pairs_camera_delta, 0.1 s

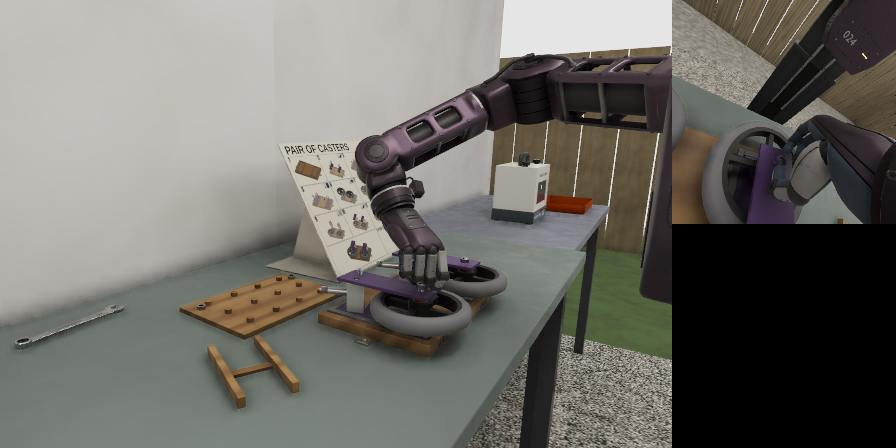R 122 93 669, -1 98 21, 52 18 -83, 10, tips 14 23 91, 15 55 92, 5 36 62, -8 33 55, -18 33 50. Base. Camera 307, 1 -98 -21

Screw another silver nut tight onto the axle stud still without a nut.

position x=+1 y=+0 z=-1 rotation rx=+0.1 ry=+0.1 rz=+0.0 grip=-6 thumb thumb_x=+0 thumb_y=+4 thumb_z=+0 index index_x=+1 index_y=-4 index_z=+0 middle middle_x=+0 middle_y=+0 middle_z=+0 ring ring_x=+0 ring_y=+0 ring_z=-1 little little_x=+0 little_y=+0 little_z=+0 | base forward=+0 left=+0 turn_left=+0.0
